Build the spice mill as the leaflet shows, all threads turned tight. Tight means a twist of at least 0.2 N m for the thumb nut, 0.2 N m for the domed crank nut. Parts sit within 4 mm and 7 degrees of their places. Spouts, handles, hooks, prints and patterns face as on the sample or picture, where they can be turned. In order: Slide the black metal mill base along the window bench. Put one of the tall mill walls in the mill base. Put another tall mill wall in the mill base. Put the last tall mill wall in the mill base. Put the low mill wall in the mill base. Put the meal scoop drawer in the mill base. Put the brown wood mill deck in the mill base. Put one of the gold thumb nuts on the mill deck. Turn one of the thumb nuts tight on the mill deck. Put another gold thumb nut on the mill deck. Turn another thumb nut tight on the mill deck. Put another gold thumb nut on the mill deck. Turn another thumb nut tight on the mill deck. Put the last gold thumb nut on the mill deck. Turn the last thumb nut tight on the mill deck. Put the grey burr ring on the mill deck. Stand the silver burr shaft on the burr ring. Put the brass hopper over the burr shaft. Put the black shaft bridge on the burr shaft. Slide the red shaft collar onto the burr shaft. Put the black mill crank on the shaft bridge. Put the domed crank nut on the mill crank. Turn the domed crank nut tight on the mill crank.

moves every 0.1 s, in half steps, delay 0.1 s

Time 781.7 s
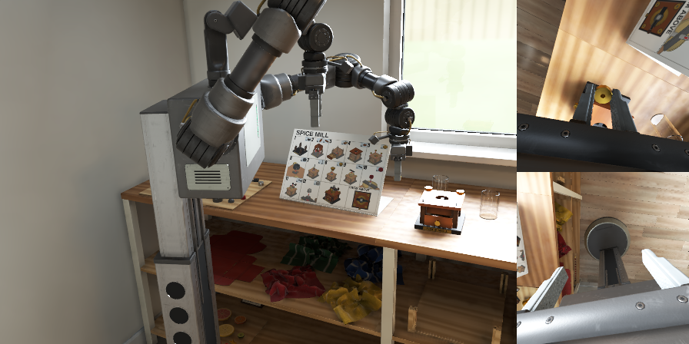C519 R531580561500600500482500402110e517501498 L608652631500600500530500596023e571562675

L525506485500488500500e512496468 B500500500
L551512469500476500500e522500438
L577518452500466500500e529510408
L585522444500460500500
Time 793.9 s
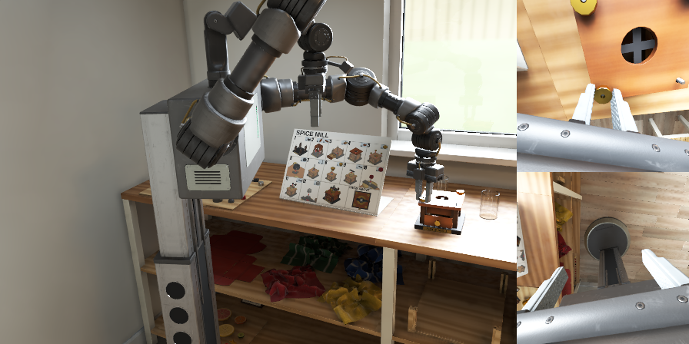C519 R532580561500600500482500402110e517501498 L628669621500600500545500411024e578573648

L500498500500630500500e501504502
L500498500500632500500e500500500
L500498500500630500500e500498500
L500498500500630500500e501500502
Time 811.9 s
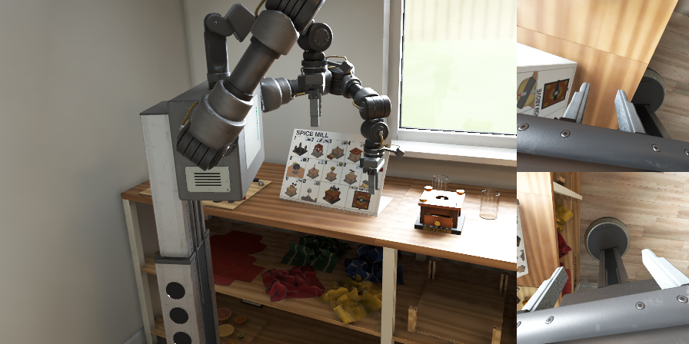C519 R532580561500600500482500402110e516502498 L588663633500600500454500411038e568570684

hold
L498500499
hold
B497500506
B491500516
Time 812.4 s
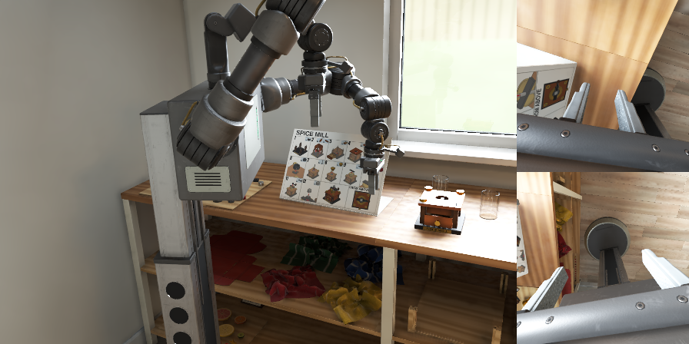C519 R531580561500600500482500402110e516502499 L588663633500600500454500411038e567570685

B484500528
B478499538
R492498506 B472499549
L494498505 B467498557
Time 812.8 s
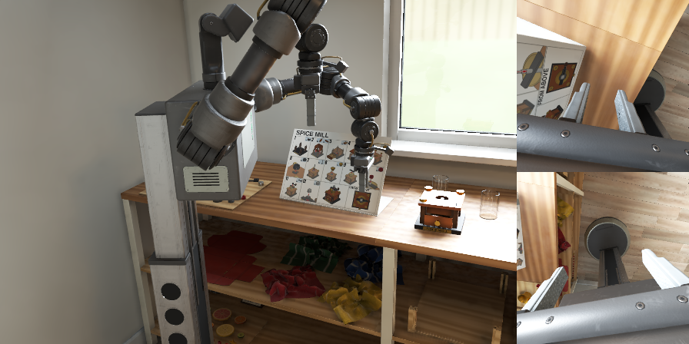C519 R526580569499600500491500400110e516502507 L576663646500600500463500407038e546570697

B464498564
L498498501500498500500 B460497571
B457497574
B454497579
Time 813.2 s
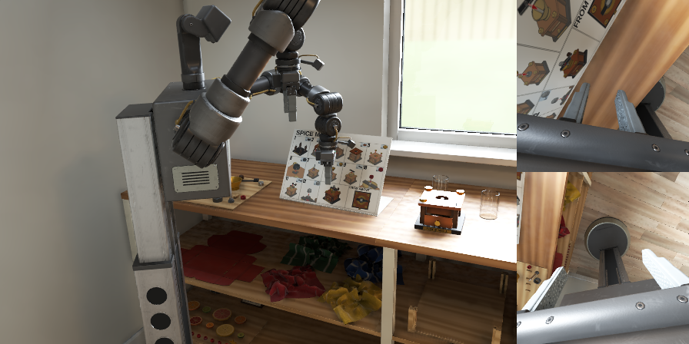C519 R511580585499600500511500401110e513502523 L544663670499600500482500402038e503570715

B454497579
R496498499 L496498499 B454496580
B455496579
B458497573
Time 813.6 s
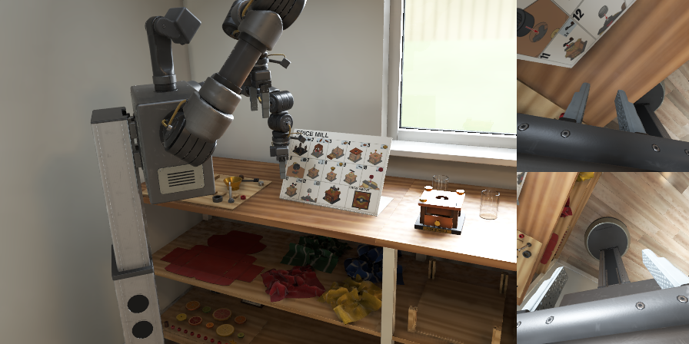C519 R487580600500600500534500406110e505502540 L499663690500600500507500400038e449570725

B461497566
B463498562
L503500497 B469498553
R503500497 B474498545
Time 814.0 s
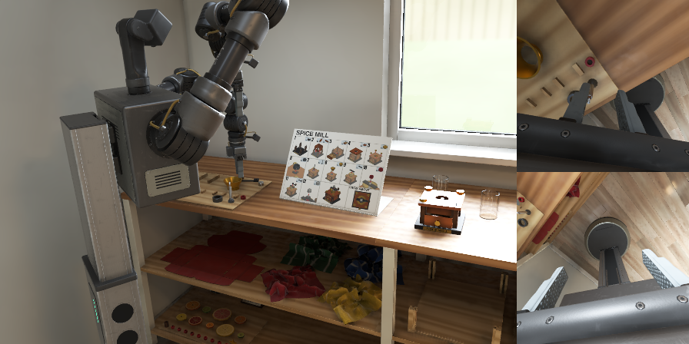C519 R466580607500600500552500415110e496502551 L461663698500600500526500403038e407570722

B480499535
B486499523
L506500500 B492499513
R507502498 L507500498500502500500
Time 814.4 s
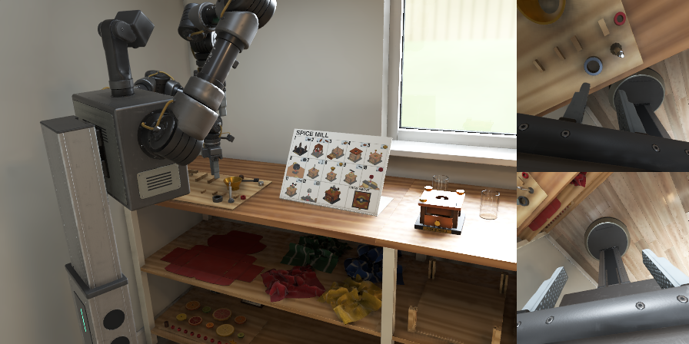C519 R456580609500600500560500420110e492502555 L442663699500600500535500406038e390570719

L506500500
hold
hold
hold
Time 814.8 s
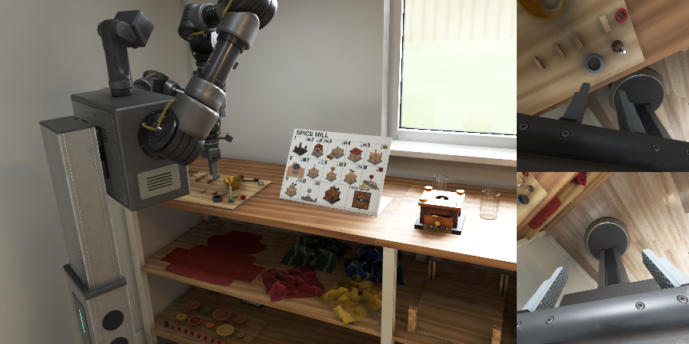C519 R457580608500600500560500420110e492502555 L443663699500600500534500406038e390570719

hold
hold
hold
L487506530500476500500 B500500500
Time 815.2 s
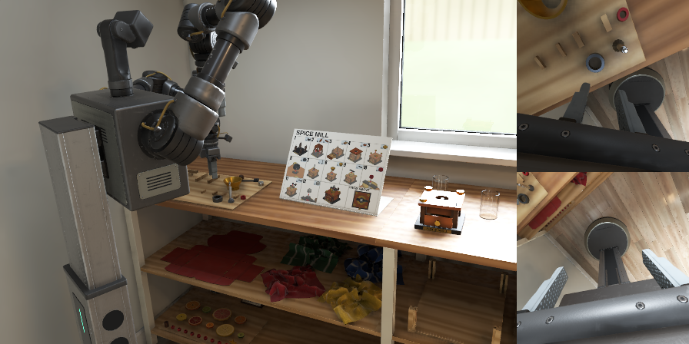C519 R456580609500600500560500420110e492502555 L442663699500600500534500406038e390570719

L471512562500450500500
L451516596500424500500
L438518611500410500500
L424522617500402500500
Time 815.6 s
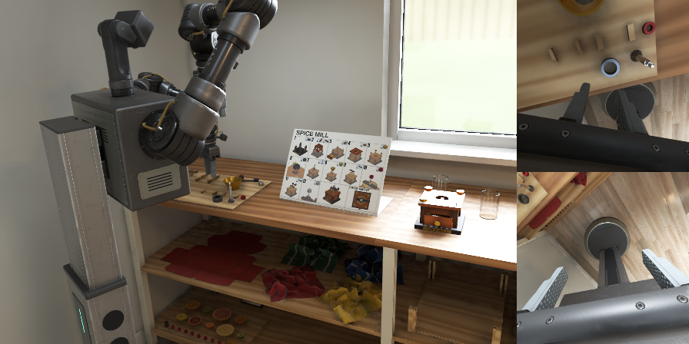C519 R456580609500600500560500420110e492502555 L436665712500600500566500425038e379574721

L417522613502404501500
L410520609502404501500e424510503
L406520601502406501500
L398520597502408501500
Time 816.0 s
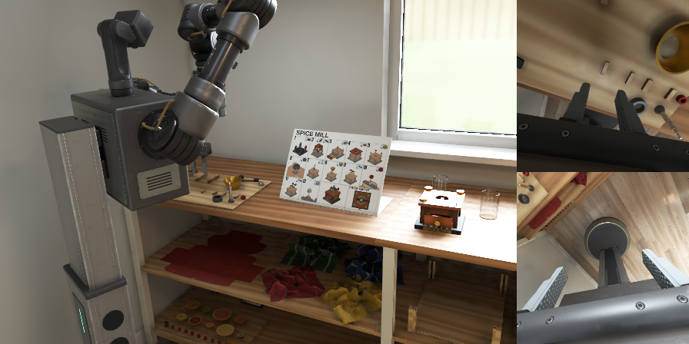C519 R456580609500600500560500420110e493502555 L420669734500600500598500480038e364576722

L391522593502408501500
L387520586502410501500
L383518580500412500500
L382518569500416500500
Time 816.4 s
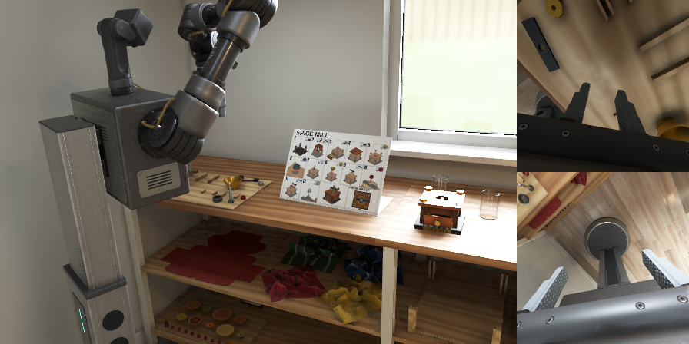C519 R456580609500600500560500420110e493502555 L399674752500600500591500541038e352580721

L386516560502422501500
L405512545502436501500
L428508531502454501500
L462504516500476500500
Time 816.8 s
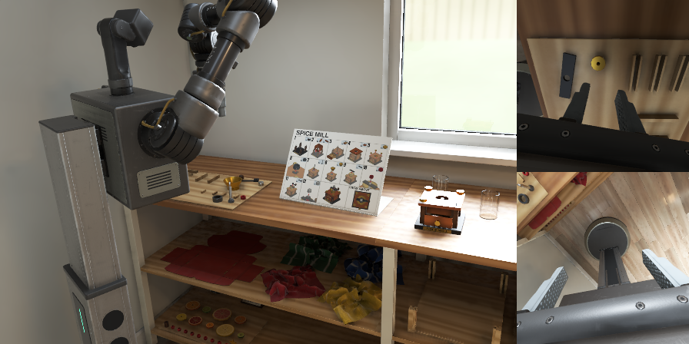C519 R456580609500600500560500420110e493502555 L378677764500600500560500580038e344582720

hold
hold
hold
L500500500
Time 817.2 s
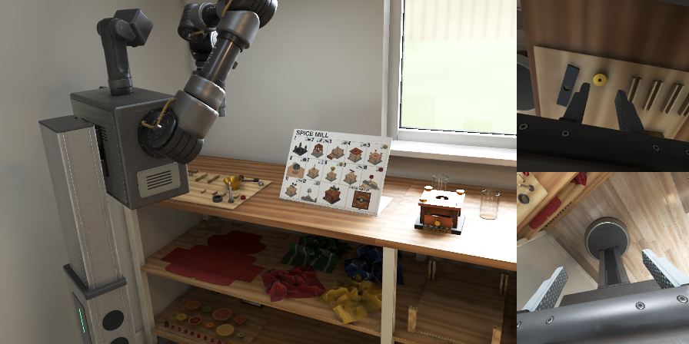C519 R456580609500600500560500420110e493502555 L375677765500600500555500584038e343583720

L499512498
L498532493
L498548491
L500556494
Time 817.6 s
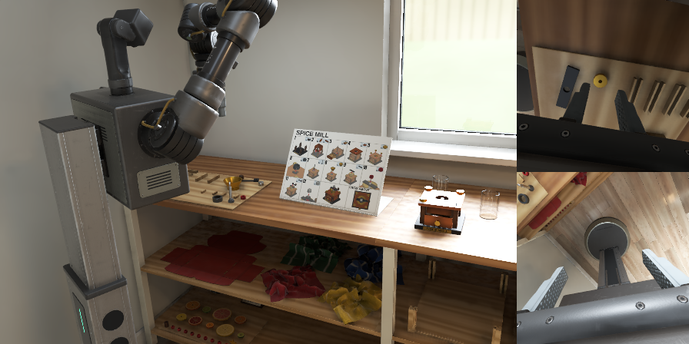C519 R456580609500600500560500420110e493502555 L375681764500600500555500583038e344585719

L499550496
L499540498502500501500
L501526498
hold
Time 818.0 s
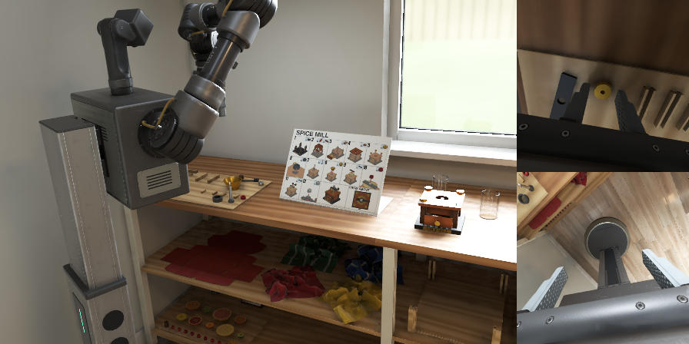C519 R456580609500600500560500420110e493502555 L375690763500600500555500583038e346589719

L500502500
hold
hold
L500500500500500500462
hold
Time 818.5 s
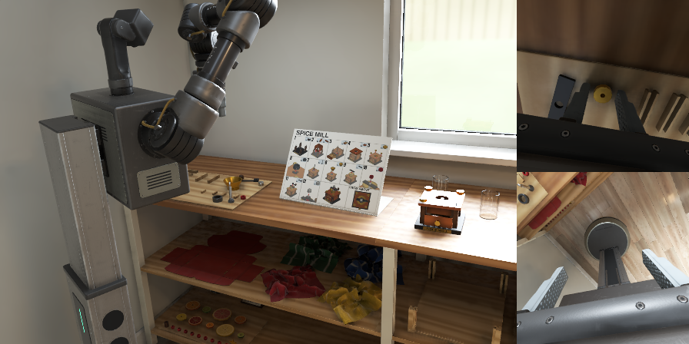C519 R456580609500600500560500420110e493502555 L375691764500600500555500583038e346589719

hold
hold
hold
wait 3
L500464500
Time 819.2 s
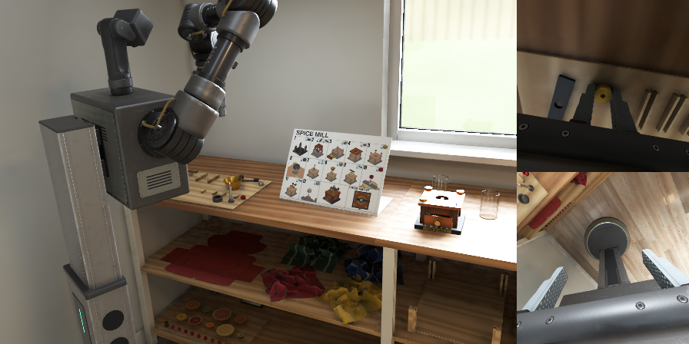C519 R456580609500600500560500420110e493502555 L375691764500600500555500583023e346589719

L501426504500498500500e481456501
L502392521500490500500
L504382537498482499500
L507396542498480499500
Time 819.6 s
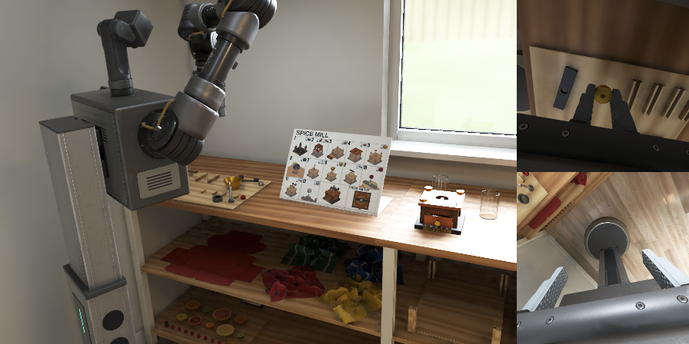C519 R456580608500600500560500420110e492502555 L375673767500600500550500587023e344581720

L506424535499482502500
L504460522
L502484509500496500500
hold
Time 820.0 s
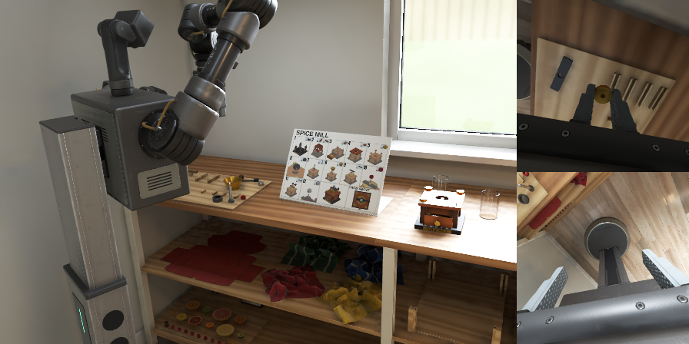C519 R456580609500600500560500420110e492502555 L376663772499600500543500590023e349577721

hold
hold
B501500498
B505500491
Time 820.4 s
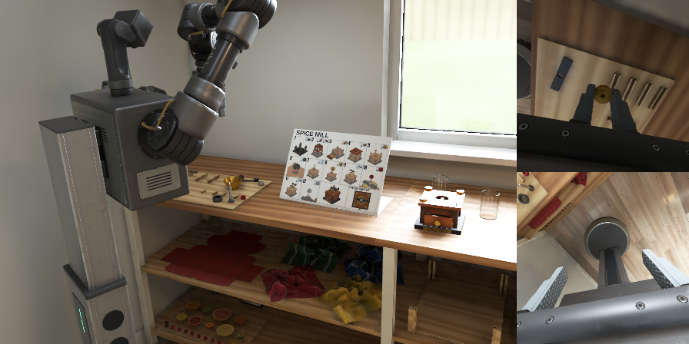C519 R456580608500600500560500420110e493502555 L377663772500600500543500590023e348577721

B511500481
B517500471
R508502500 L510500501 B522499463
B527499454
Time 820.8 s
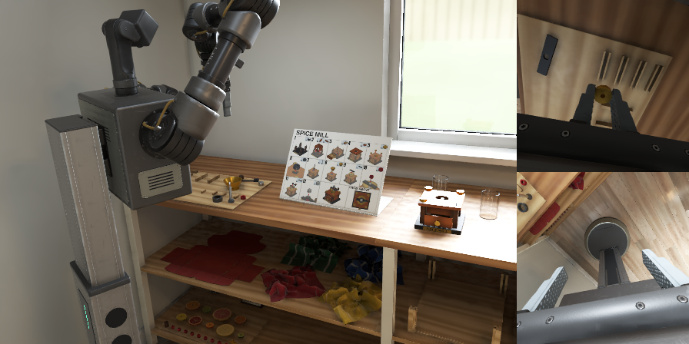C519 R467580606500600500552500414110e497502550 L404663777500600500552500585023e367577728

B531499447
B536498440
L502498499 B539498432
R503500497 B542497427
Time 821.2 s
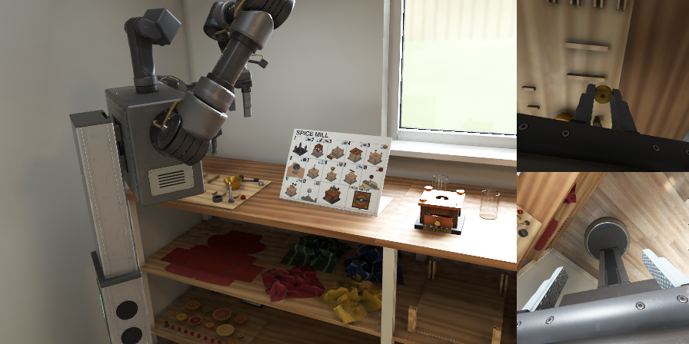C519 R483580601500600500538500407110e505502540 L448663779500600500565500576023e409577737

B544497422
L505498497 B546497420
B547496419
B547496419
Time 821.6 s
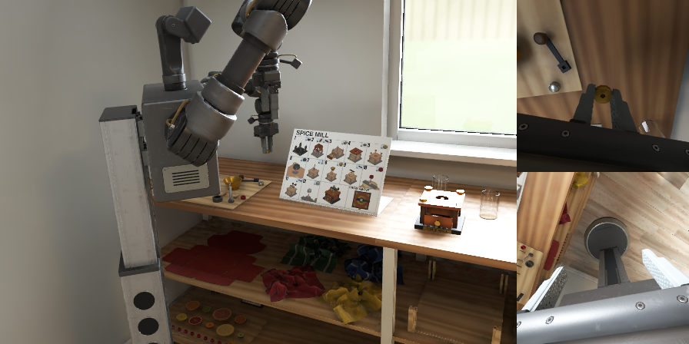C519 R507580588500600500514500401110e513502523 L515663770500600500581500559023e466577738

B547496420
B545497424
B543497425
B540497429
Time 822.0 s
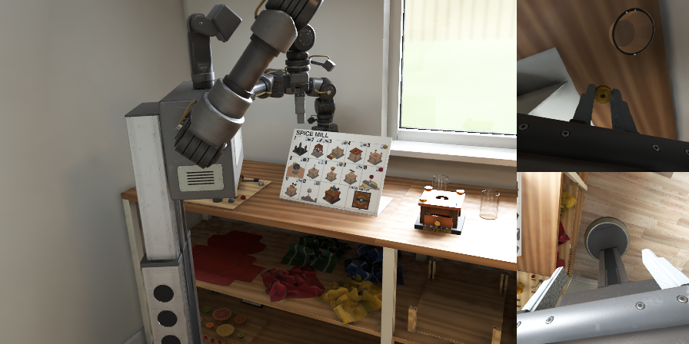C519 R526580570500600500491500400110e516502505 L576663744500600500592500538023e521577725

B537497435
B534498442
B530498450
B525498458
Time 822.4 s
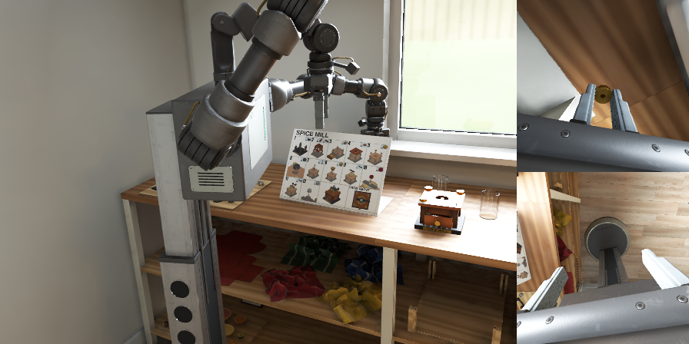C519 R537580553500600500473500404110e516502492 L618663716500600500598500521023e560577707

L497498503 B519499467
L494498505 B513499478
R494498505 B508499485
L493498504
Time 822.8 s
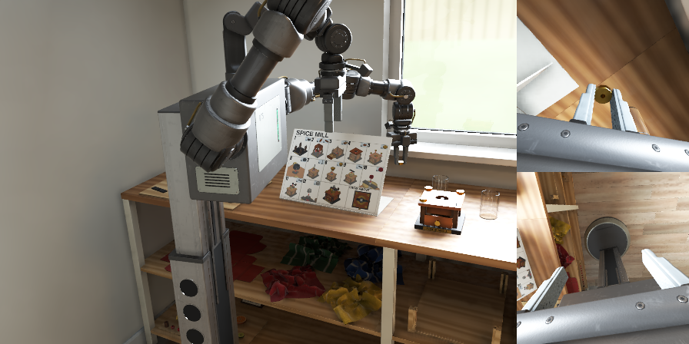C519 R541580546500600500466500406110e516502486 L633663703500600500599500514023e575577697

hold
hold
hold
hold
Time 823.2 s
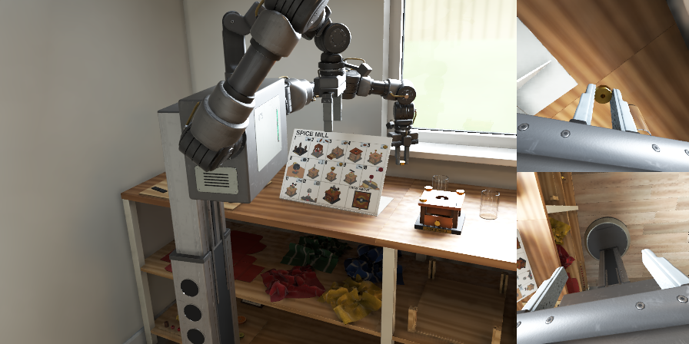C519 R540580546500600500466500406110e516502486 L633663703500600500599500514023e575577698

hold
hold
hold
hold
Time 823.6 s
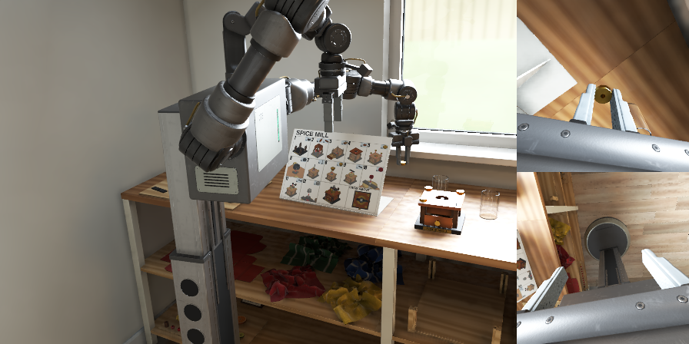C519 R541580546500600500466500406110e515502486 L634663702500600500599500513023e575577697

hold
hold
L514498473500488500500 B500500500
L528494446500474500500e527490471
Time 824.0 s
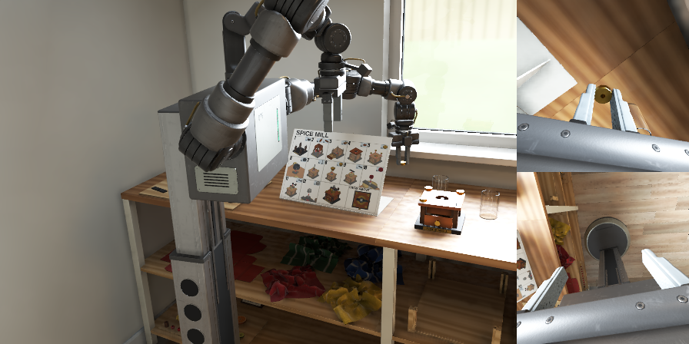C519 R541580546500600500466500406110e515502486 L634663701500600500599500516023e576577697

L544492413500460500500e542486450
L552490394500452500500e550486437
L552492380500448500500e555490427
Re496504501 L549490377500446500500e552492423
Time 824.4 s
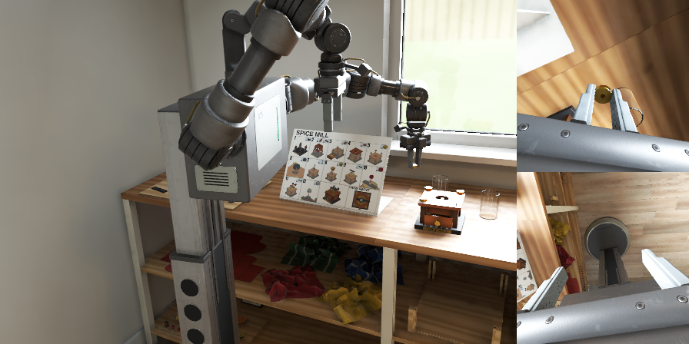C519 R541580545500600500466500406110e516501486 L643662682500600500590500544023e585575685

L543492375500446500500e547490424
L537492375500446500500e542492421
L531486372500444500500e540486420
L524488369500444500500e536492421
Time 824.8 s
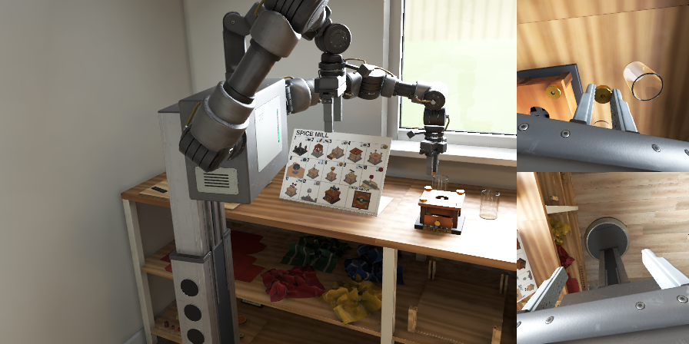C519 R541580546500600500466500406110e515502486 L651660657500600500567500574023e594573669

L519492370500446500500e531492417
L515492371498446499500e525492416
Re500500500 L509490369498446499500e523490415
L503490370500444500500e519490414
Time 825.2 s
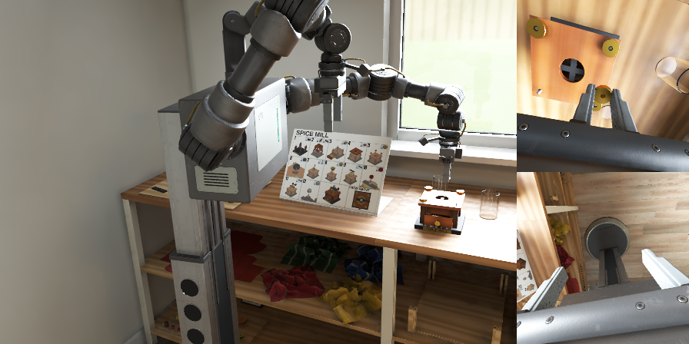C519 R541580546500600500466500406110e516501486 L654658631500600500536500593023e599571653

L495492374500448500500e514494417
L493488381500452500500e510492422
L491492404498460499500
L493496433500470500500
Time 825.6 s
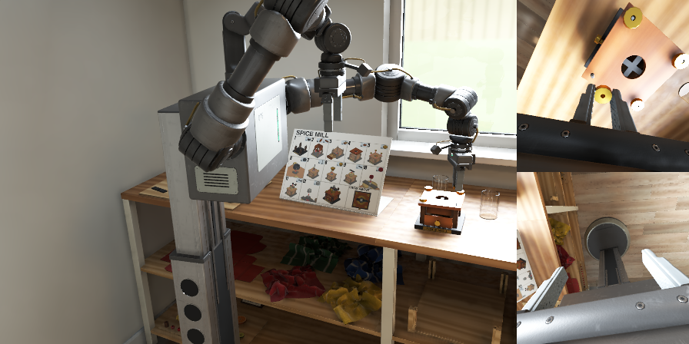C519 R540580545500600500466500406110e515502486 L652657609500600500505500600023e601570638

L496496465
L498498487500494500500
L500500500
hold
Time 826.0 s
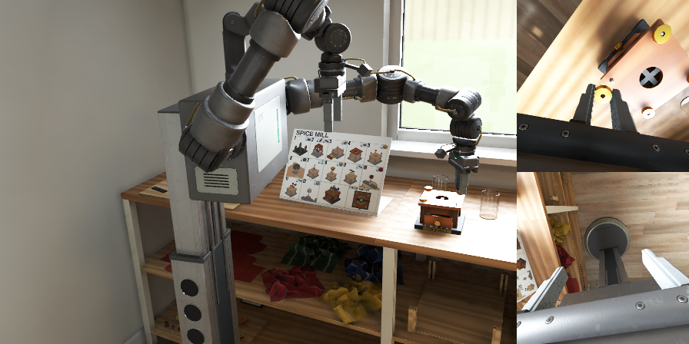C519 R541580546500600500466500406110e515502486 L652656604500600500497500600023e601571634

hold
Re509492498 L498510508500488500500
L498522514500474500500
L498530520499466502500
